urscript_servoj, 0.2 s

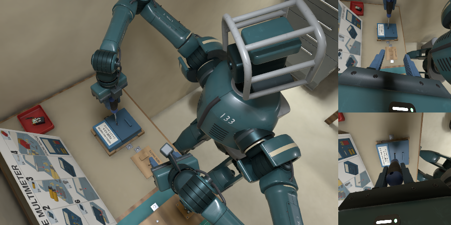R joints 130 45 -115 109 -62 87 125, 410 -193 210, -1 1 -100, -93 -37 0, 33. L joints 117 61 -88 121 -45 64 -28, 346 92 296, 1 -71 -71, -100 -1 0, 52. Torso joints 356. Base. Camera 496 311 970, -29 -44 -85, -91 41 10
servoj([2.2767, 0.7846, -2.0056, 1.8941, -1.0748, 1.5119, 2.1830]) # right
rq_move(179) # right
servoj([2.0425, 1.0561, -1.5367, 2.1052, -0.7844, 1.1184, -0.4900]) # left
rq_move(134) # left
set_torso([0.356])
set_base([0.000, 0.000, 0.0000])

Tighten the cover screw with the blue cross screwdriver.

servoj([2.2737, 0.7859, -1.9889, 1.8890, -1.0733, 1.5271, 2.1279]) # right
rq_move(255) # right
servoj([2.0438, 1.0568, -1.5360, 2.1062, -0.7839, 1.1188, -0.4890]) # left
